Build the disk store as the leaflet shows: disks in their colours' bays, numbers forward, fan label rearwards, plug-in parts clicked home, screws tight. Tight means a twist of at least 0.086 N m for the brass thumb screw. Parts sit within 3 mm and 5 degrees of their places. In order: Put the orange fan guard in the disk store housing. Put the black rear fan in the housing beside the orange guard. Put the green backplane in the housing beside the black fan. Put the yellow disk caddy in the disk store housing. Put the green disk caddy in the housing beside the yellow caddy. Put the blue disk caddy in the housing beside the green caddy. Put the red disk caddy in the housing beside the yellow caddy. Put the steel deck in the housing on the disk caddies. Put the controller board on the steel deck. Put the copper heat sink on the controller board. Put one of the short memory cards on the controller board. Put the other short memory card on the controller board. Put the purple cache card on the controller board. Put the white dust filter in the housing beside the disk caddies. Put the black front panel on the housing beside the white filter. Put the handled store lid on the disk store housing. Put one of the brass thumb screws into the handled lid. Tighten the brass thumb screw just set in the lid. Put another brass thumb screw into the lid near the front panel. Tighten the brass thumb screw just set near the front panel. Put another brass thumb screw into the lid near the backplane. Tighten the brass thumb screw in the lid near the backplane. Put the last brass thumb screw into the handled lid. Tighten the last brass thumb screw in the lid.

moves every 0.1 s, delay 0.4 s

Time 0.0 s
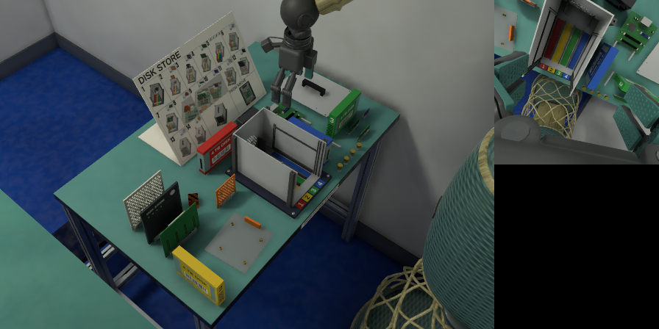C551 R528719490501600500550500587112e637617516

hold
B495500501
B483500505
B468500509
B456500512
B449499514
B449499515
B456499511
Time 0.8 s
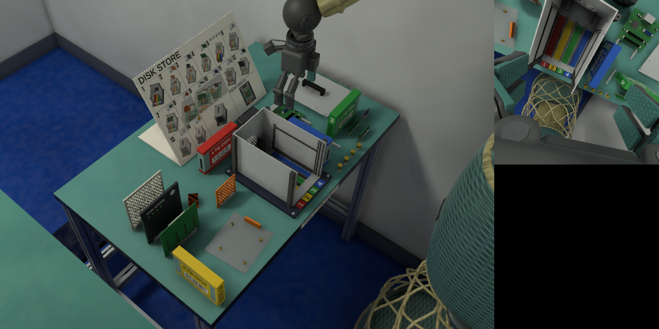C551 R531720487501600499549500587112e639617514

B467500507
B482500503
B495500507
B500500520
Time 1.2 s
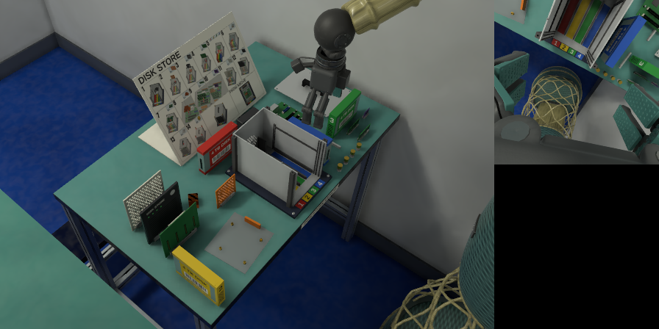C551 R547719471501600500545500589112e653617503

R498501499 B500500536
R500499497 B500500551
R500499497 B501500561
B501500566
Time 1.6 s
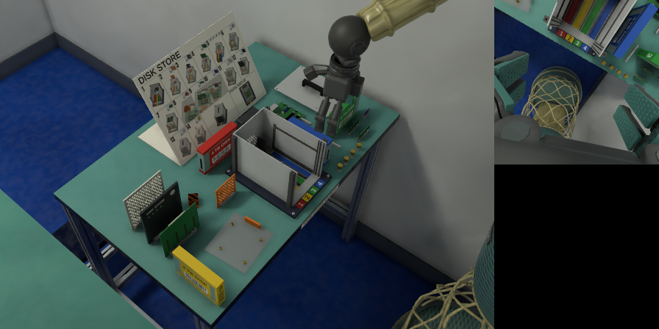C551 R551719465501600500543500590112e659617498

B500500566
R501499499 B500500561
B500500551
B500500538
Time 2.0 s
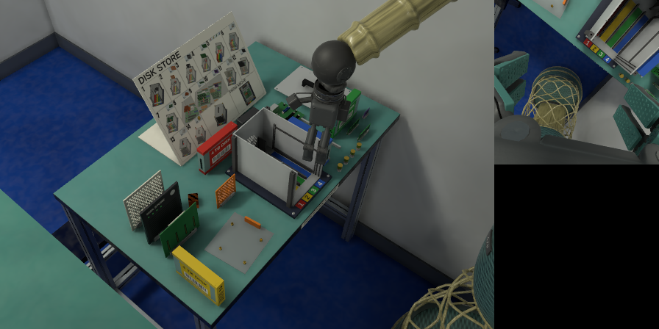C551 R541719445501600500531500595112e643617493

R500500502 B500500521
hold
R501499502
hold
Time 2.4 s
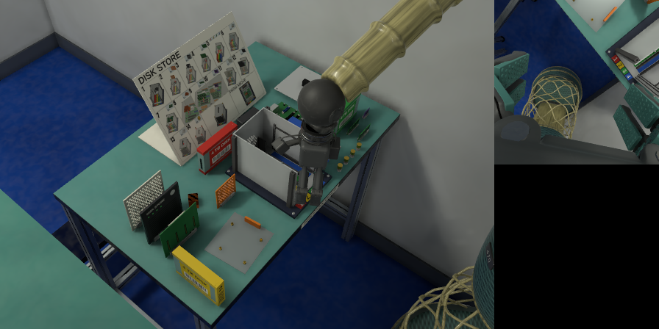C551 R533719415501600500512499599112e624617482

hold
hold
hold
hold
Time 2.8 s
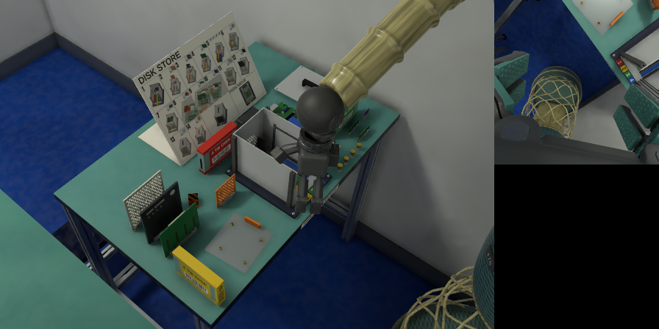C551 R532719412501600500509500600112e621617480

R500497500e500497500
R500491500e500491500
R500485499e500485500
R500480499e500481500
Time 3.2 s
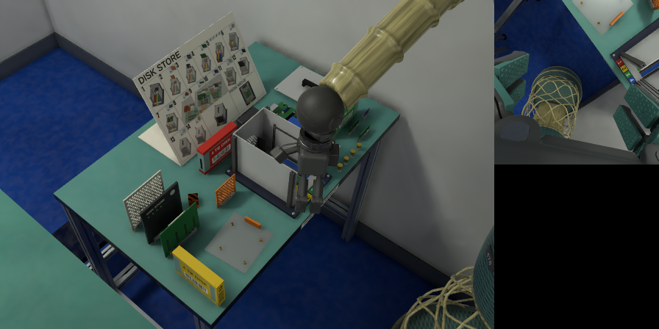C551 R532719412501600500509500600112e621617480

R500476500e502479500
R501474500e502479500
R501477500e501479500
R500480500e500479500
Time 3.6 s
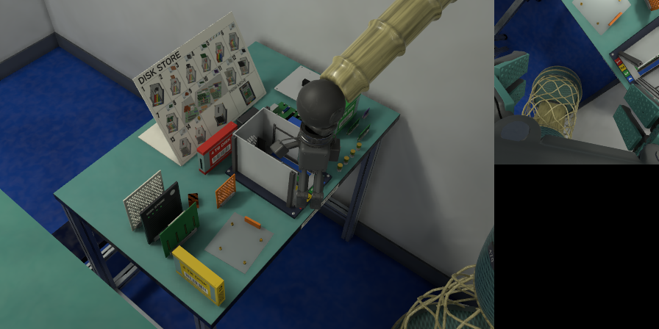C551 R532714412501600500509500600112e621614480

R500480499e499479500
R500479499e499479500
R500479500e500479500
R500480500e500479500
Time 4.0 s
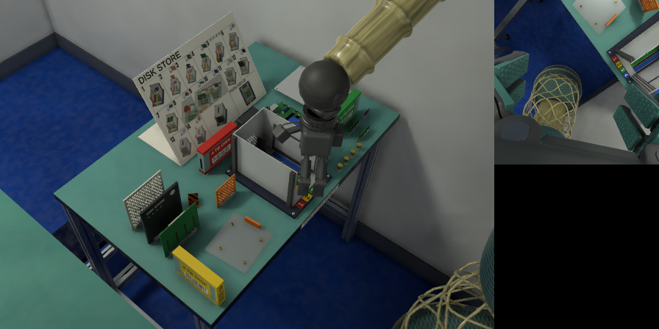C551 R532705412501600500509500600112e622605480

R500480500e500479500
R500479499e500479500
R501478499e501479500
R501479500e500479500
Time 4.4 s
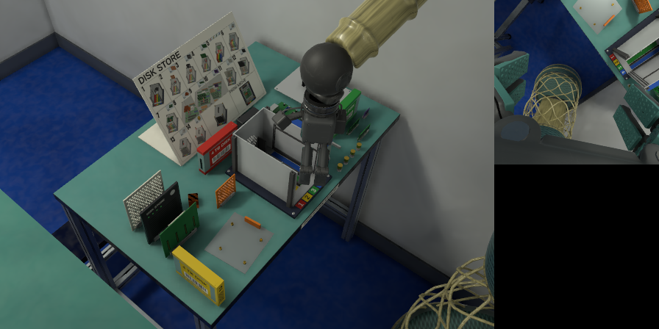C551 R532696412501600500509500600112e622595480

R500479500e500479500
R500480500e500479500
R500483500e499480500
R500488499e497483500
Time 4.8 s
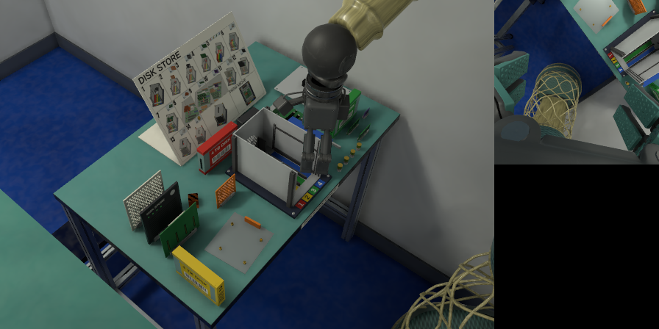C551 R532685412501600500509500600112e622586480

hold
hold
hold
R500498500
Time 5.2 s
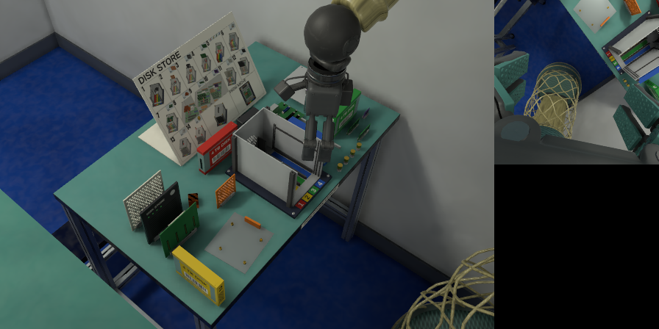C551 R532678412501600500509500600112e622577480

hold
R500500500500500500490
R497507503500501500500
R493516507500503500500
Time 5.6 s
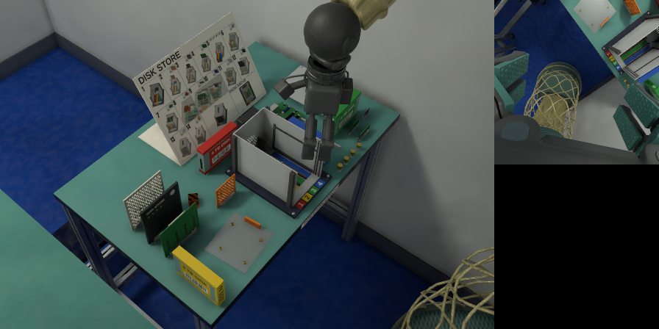C551 R532677412501600500509500600112e621575480

R487527513500505500500
R483537517500507500500
R481543520500508501500e478513501
R480544521500508501500e476515502
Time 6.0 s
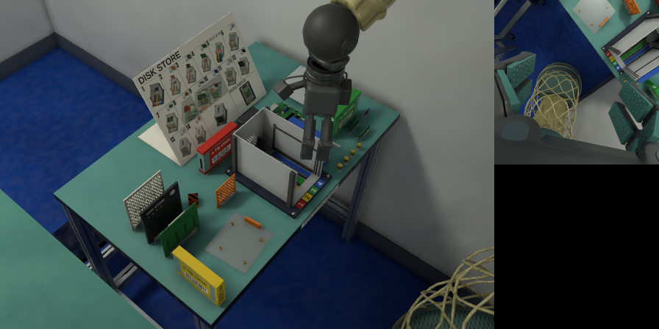C551 R532678413501600500510500600102e621575480

R480544521500508501500e475515500
R480545521500508501500e475516499
R479545521500508501500e475518498
R479545521500508501500e474519498
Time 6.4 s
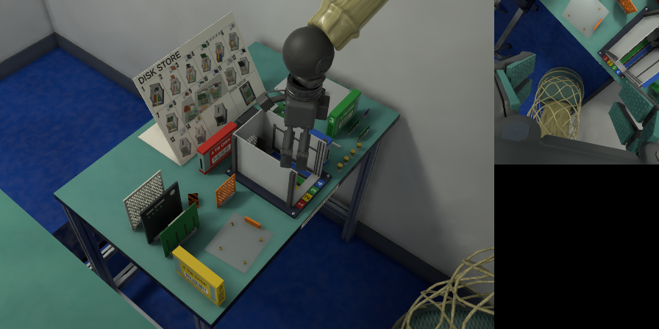C551 R524696421501600500521500598102e613579480

R480545521500508501500e474520498
R480544521501508501500e474521498
R480544521501508501500
R480545520500507501500
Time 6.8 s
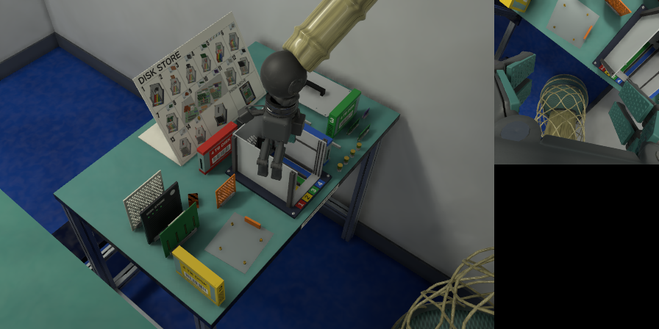C551 R515715430500600500533500594102e602587480

R480545521500508501500
R479545521500508502500e474528500
R479545521501508502500e475530501
R480545521501508501500
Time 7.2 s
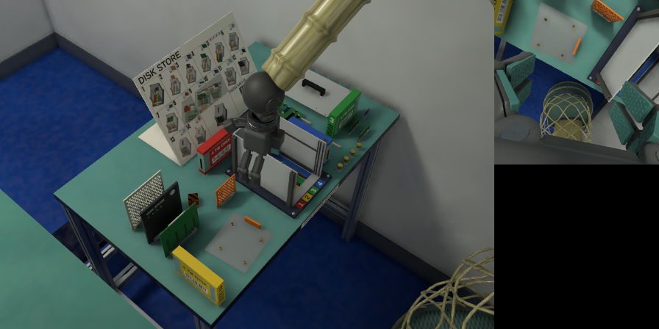C551 R506735440500600500544500590102e590597480

R480543520500508501500
R481540519500507501500
R486532515500506501500
R490522510500504501500
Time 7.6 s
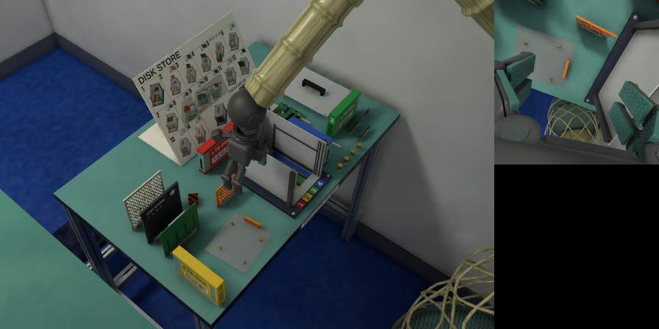C551 R498753448499600500553500585102e578610480

R495510505501502501500
R498502501
hold
hold
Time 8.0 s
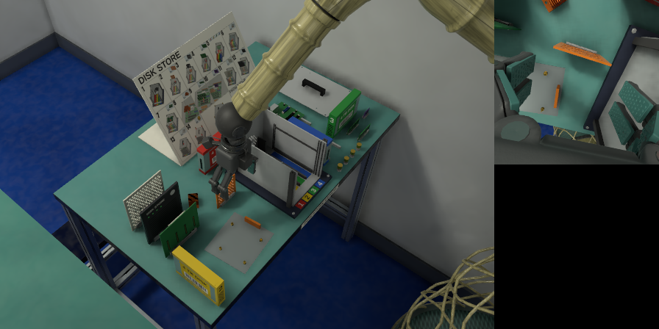C551 R491770456499600500562500579102e569623481

R500508500
R500515499e494512501
R500517499500500499500
R500513499
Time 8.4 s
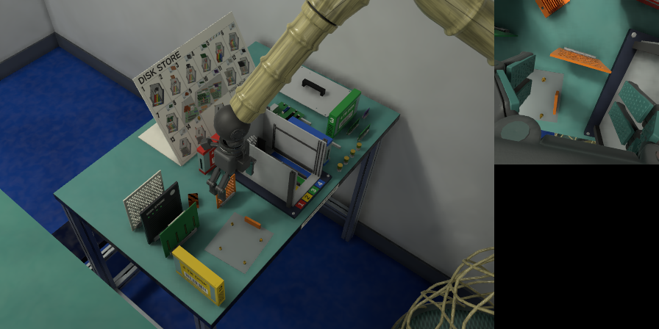C551 R489773457498600501563500577102e567625480

R501507499
hold
R500500500
R500500500500500500460
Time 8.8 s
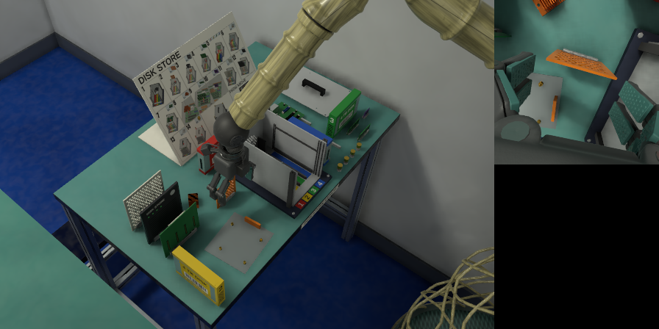C551 R489779457499600501563499577102e566629480

R500500500500500500460
R500499500500500500460
R500499500500500500460
R500500500500500500490
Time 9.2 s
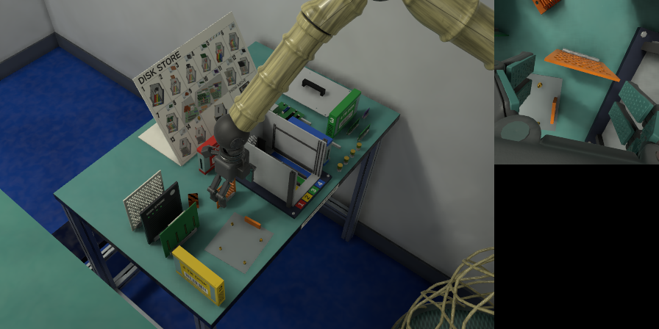C551 R489780457499600501563499577102e565630480

R500500500500500500490
R500500499500500500490
hold
hold
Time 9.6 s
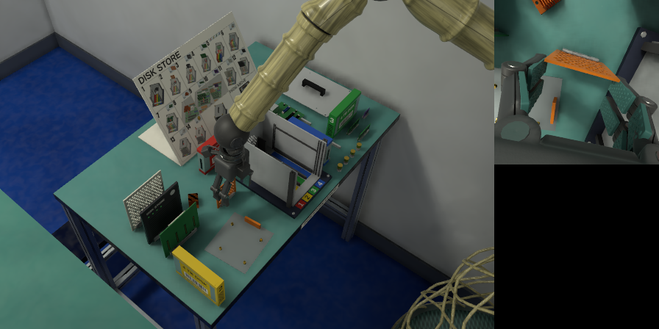C551 R489780457499600501563500578079e565630480

hold
hold
hold
R500489500
R500477501
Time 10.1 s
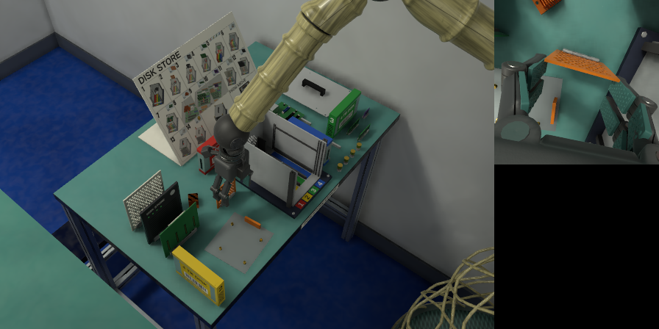C551 R489780457499600501563500578079e565630479

R502463503
R504454506e520470508
R506448509e524468512
R507448512501500500500e527469514
R509449515
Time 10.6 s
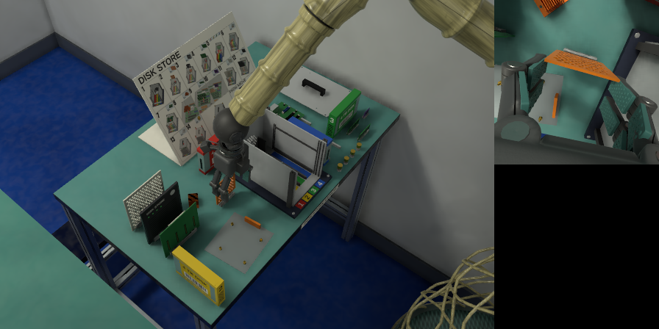C551 R489774457499600501563500578079e567627480

R509450517500500500500
R513455524
R518464532500500500500
R521477540501500501500e531484528
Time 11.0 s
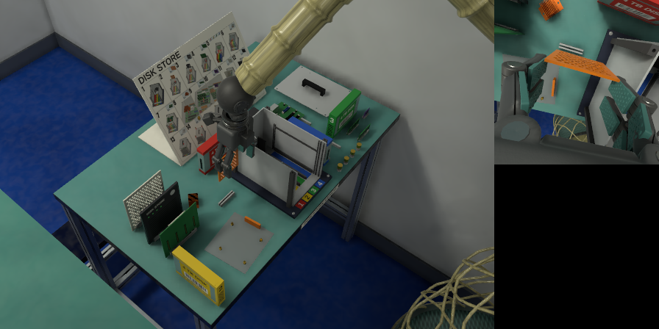C551 R492752462498600502563500578079e577614485

R524489544
R525499546
R522507543501500501500
R514524528e504508516
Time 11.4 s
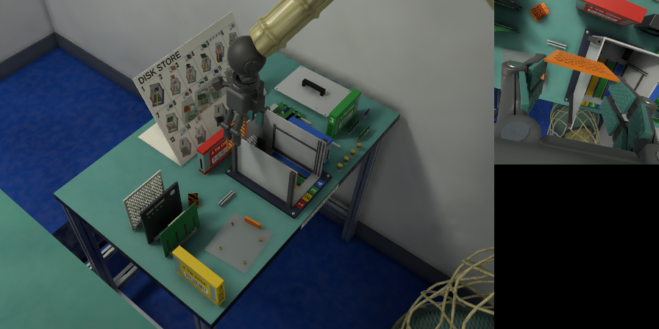C551 R498734474497600502563501578079e591602493

R505538512
R499541503
R498536501
R499531501
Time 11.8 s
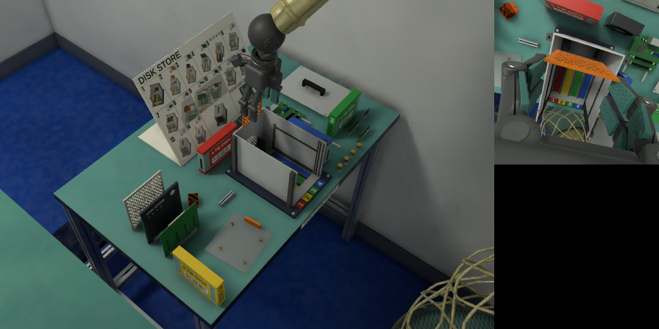C551 R508735493495600502563501578079e602599505

R499529501e485518502
R498526501e487516503
R498521501
R499510500
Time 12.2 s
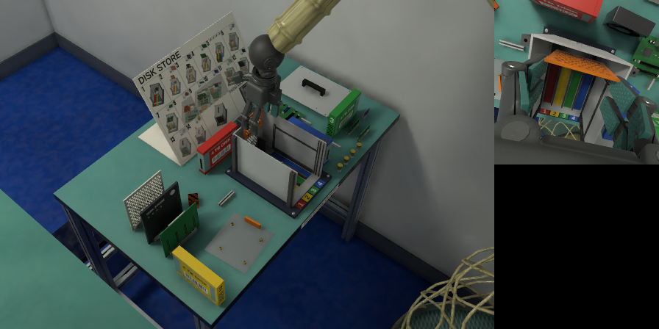C551 R508752495496600503563500578079e595606506

hold
hold
R500499499
hold
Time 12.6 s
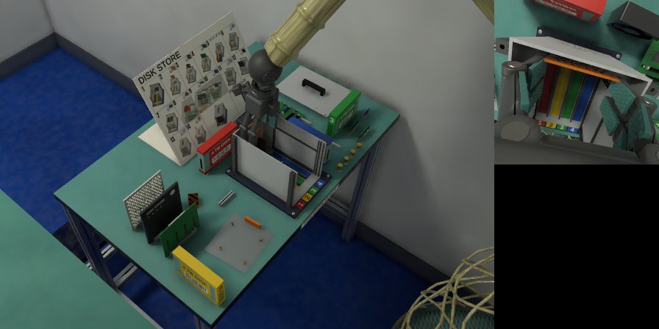C551 R508762495496600503563500578079e589613506

hold
hold
R500499499
hold
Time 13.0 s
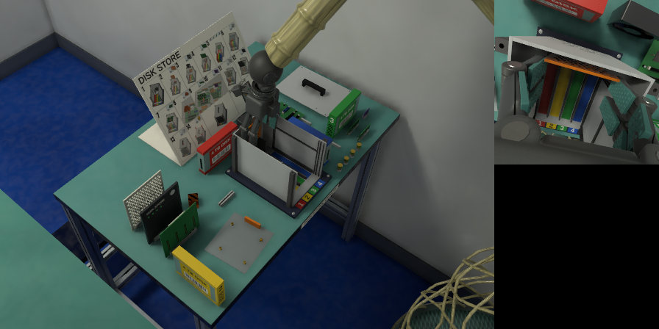C551 R508762495496600503563501578079e589613506

hold
hold
R499500500
R498502501
R497503502
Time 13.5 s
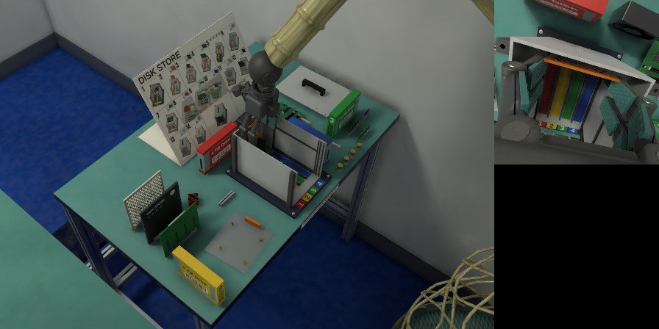C551 R508762495496600503563501578079e589613506

R497503502
R497503502501500499500
R498504501
R499505500
R500505500
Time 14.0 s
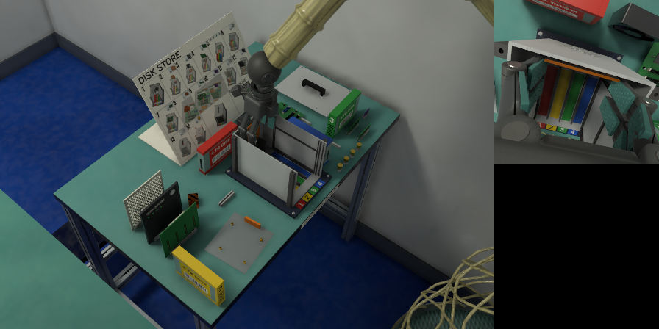C551 R507763496496600503563501578079e588614506

R500505500
R500505500
R500506499
R500506499
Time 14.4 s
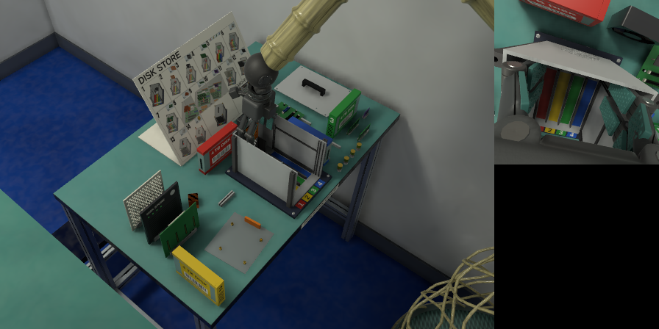C551 R506765496497600504563499578079e586616506

R500506500
R500505500
R500505500
R500505499
